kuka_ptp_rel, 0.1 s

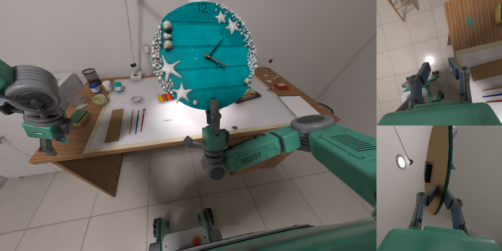R joints 61 32 73 121 -100 105 0, 389 -124 278, 47 1 88, -88 0 47, 6. L joints 144 24 21 124 106 62 152, 411 368 155, 1 45 -89, 100 -3 0, 42. Torso joints 245. Base. Head -10 48. Camera 121 -7 497, 66 -12 -74, -17 -99 1

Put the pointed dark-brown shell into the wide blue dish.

R: GRIP(0.0)
SET_base({forward 1.7, left -11.7, turn_left 0.01})
